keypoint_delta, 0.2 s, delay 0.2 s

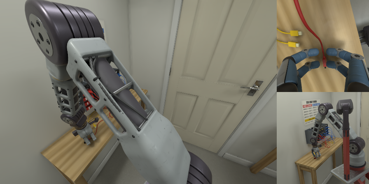R -311 577 393, -1 98 18, 69 14 -71, 16, tips 18 -16 130, 18 16 130, -18 16 130, -18 -16 130. Base. Camera 1414, 0 51 86, 100 0 0

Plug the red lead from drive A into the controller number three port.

R495503504496500504502501498t500499501i500501500m500501500r500499500
